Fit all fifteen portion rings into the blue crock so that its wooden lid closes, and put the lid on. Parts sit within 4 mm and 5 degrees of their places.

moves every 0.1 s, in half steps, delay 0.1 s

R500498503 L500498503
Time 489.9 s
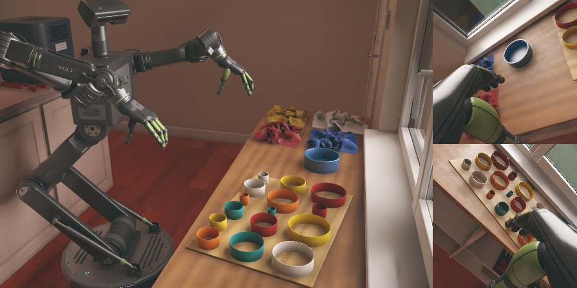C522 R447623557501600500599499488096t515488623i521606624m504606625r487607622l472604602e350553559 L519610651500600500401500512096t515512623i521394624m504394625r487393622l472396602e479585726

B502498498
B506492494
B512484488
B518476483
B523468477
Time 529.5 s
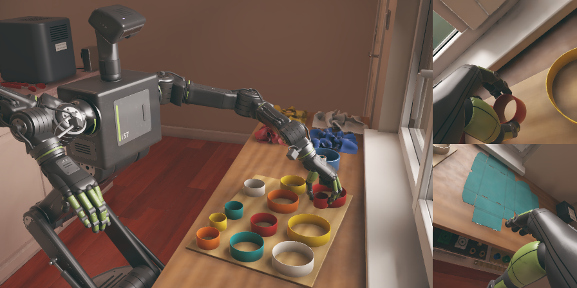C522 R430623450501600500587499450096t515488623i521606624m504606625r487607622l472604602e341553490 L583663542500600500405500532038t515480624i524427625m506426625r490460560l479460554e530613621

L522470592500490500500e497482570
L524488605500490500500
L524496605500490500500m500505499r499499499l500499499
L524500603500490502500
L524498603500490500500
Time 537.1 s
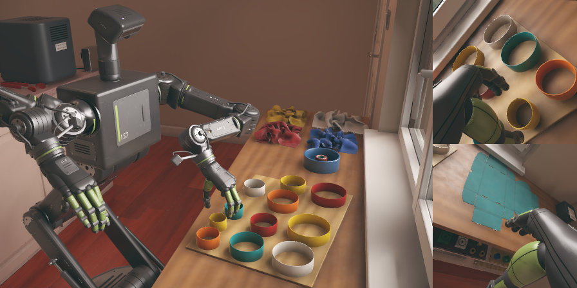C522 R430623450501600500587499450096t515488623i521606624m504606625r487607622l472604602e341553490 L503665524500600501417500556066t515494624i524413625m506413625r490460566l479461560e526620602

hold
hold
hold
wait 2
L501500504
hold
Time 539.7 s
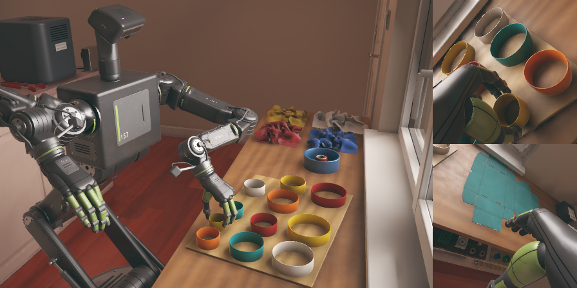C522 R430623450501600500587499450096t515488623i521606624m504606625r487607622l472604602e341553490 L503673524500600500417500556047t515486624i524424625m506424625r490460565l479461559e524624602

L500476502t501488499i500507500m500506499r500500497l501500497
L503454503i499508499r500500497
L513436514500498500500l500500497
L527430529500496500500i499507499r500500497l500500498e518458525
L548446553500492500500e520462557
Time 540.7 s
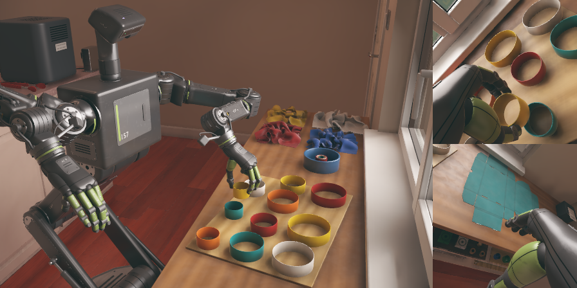C522 R430623450501600500587499450096t515488623i521606624m504606625r487607622l472604602e341553490 L523657546500600500411500546045t515485625i524424625m506425625r491460558l479460552e529614626

L575498582500488500500
L575500582502488500500r500499499l500499499
L574500580500486500500e472478582
L574500580500486500500
L577500582500488500500r500498499
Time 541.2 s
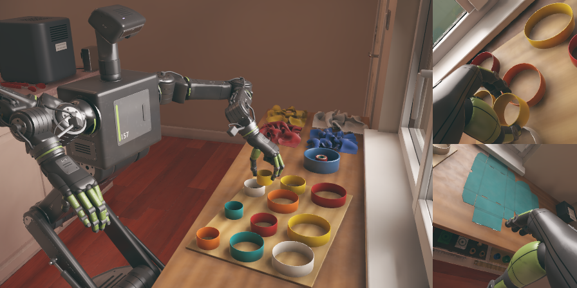C522 R430623450501600500587499450096t515488623i521606624m504606625r487607622l472604602e341553490 L544657568500600500406500535045t515485625i524424625m506425625r490459557l478458551e523610652

L574500580500488500500
L574498580500488500500
L576498580500488500500
L574500580500488500500
L574500580500488500500
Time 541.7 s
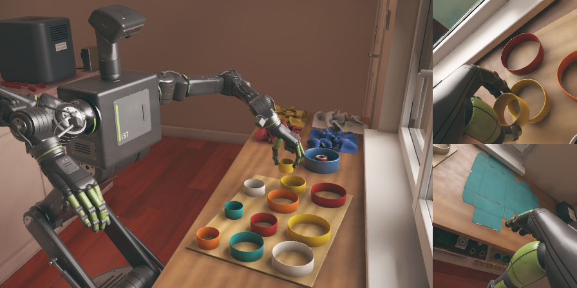C522 R430623451501600500587499450096t515488623i521606624m504606625r487607622l472604602e341553490 L564657591500600500403500524045t515485625i524424625m506425625r490457556l478458551e514606668

L574498580500488498500
L574498580500486498500e487486517
L574500580500486500500
L576498580500488500500
L574500578502488498500
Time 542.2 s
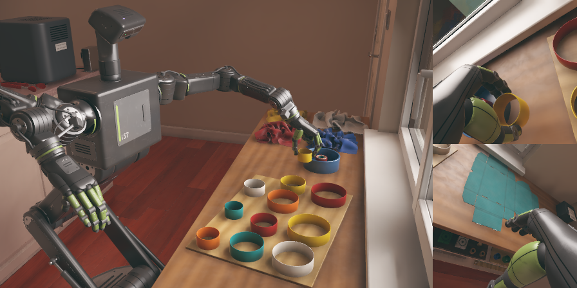C522 R430623451501600500587499450096t515488623i521606624m504606625r487607622l472604602e341554490 L585657614499600499401499512045t515485625i524424625m506425625r490457556l478458551e510603673

L572500577502488498500
L566502570500490500500
L555506558500490500500
L537516539
L521522520502496498500
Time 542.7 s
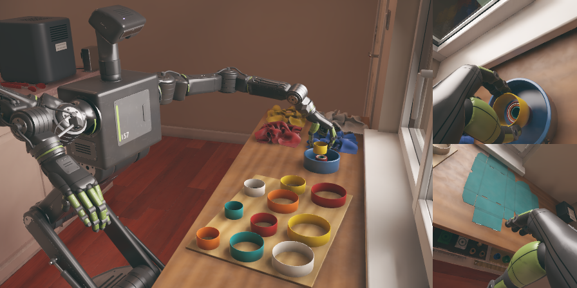C522 R430623451501600500587499450096t515488623i521606624m504606625r487607622l472604602e341553490 L603658633499600500400499502045t515485625i524424625m506425625r490457556l478458551e512604671

L510514508
hold
hold
L498498498
hold
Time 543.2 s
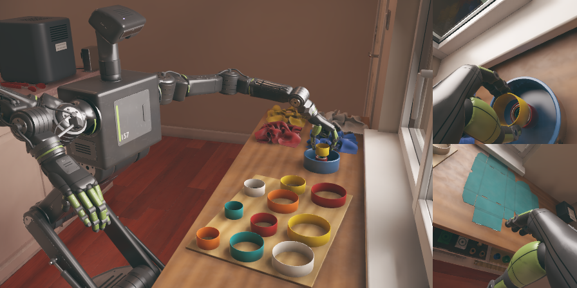C522 R430623451501600500587499450096t515488623i521606624m504606625r487607622l472604602e341553490 L605661635500600500400500501045t515485625i524424625m506425625r490457556l478458551e513606670

L499506496498500500500
L499512494
L499520496
L500522498
L500524500
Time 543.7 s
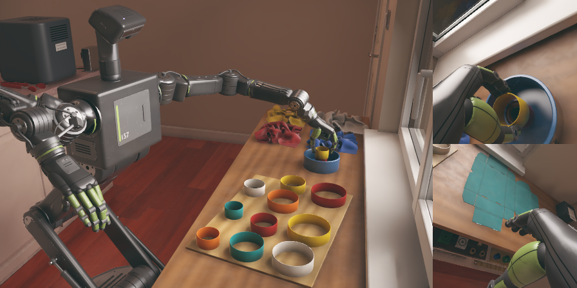C522 R430623451501600500587499450096t515488623i521606624m504606625r487607622l472604602e341553490 L604665634500600499400500501045t515485625i524424625m506425625r490457556l478458551e513606670

L498526500
L498526500
L500524500
L500518500
L500510498
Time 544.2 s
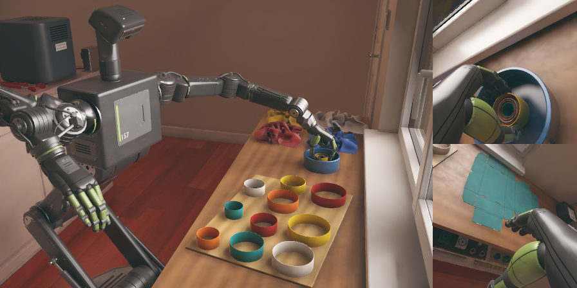C522 R430623451501600500587499450096t515488623i521606624m504606625r487607622l472604602e341553490 L604672634500600499400500501045t515485625i524424625m506425625r490457556l478458551e513609669

L500504498
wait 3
L500500498
L499500496
hold
hold
